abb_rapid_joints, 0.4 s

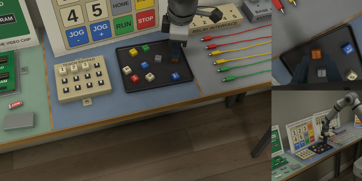R joints 1 39 101 0 40 116, 610 -9 46, 1 0 -100, -89 46 0, 29. Torso joints 433. Camera 89 281 685, 55 -17 -82, -33 -94 -2
MoveAbsJ [1.0,39.2,100.8,0.1,39.7,116.2], vmax, fine, tool0;
g_MoveTo 29.0;
Set_torso [432.5];

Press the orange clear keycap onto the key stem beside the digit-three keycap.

MoveAbsJ [1.1,40.5,100.6,0.1,38.7,116.3], vmax, fine, tool0;
